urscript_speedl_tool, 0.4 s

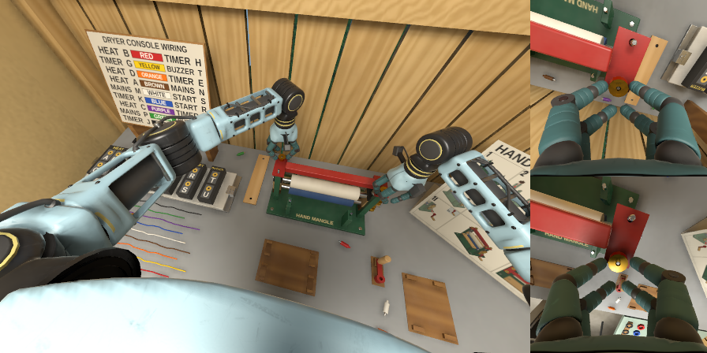R 367 530 280, 0 100 0, 100 0 5, 29, tips 18 -23 131, 19 22 131, -19 12 128, -19 -12 128. L 56 531 447, 0 100 0, -100 0 -5, 27, tips 19 21 131, 19 -22 131, -19 -10 127, -19 10 127. Base. Camera 1549, 0 84 55, 100 0 0

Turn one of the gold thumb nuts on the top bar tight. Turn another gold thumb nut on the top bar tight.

speedl(in_tool([0.016, 0.034, 0.000, 0.00, -0.01, -2.16]), a=5) # right
rq_move(191) # right
set_thumb([0.001, 0.005, 0.000]) # right
set_index([0.000, -0.003, 0.000]) # right
set_middle([0.000, 0.020, 0.006]) # right
set_ring([0.000, -0.020, 0.006]) # right
speedl(in_tool([0.016, 0.035, 0.000, 0.00, 0.00, -2.16]), a=5) # left
rq_move(191) # left
set_thumb([0.000, 0.002, 0.000]) # left
set_index([0.000, 0.000, 0.000]) # left
set_middle([0.000, -0.026, 0.008]) # left
set_ring([0.000, 0.029, 0.008]) # left
set_base([0.000, 0.000, 0.000])
